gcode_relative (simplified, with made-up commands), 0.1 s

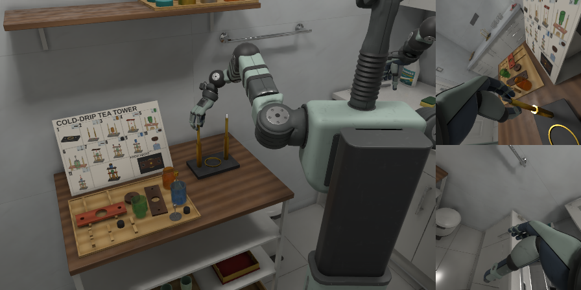R 419 -238 428, 0 0 -100, 100 0 0, 81, tips 13 -10 103, 18 89 104, 3 90 105, -11 90 102. L 464 450 220, -1 2 -100, 75 -66 -2, 20, tips 13 -23 105, 20 -56 105, 5 -56 105, -8 -34 56. Base. Camera -768 360 879, 85 1 -52, 1 -100 0

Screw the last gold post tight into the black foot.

T1 G91 G1 X-0.1 Y-0.4 Z0.0
T2 G91 G1 X0.7 Y-0.5 Z-0.8 A-0.4 B-0.2 C9.6 S20.0
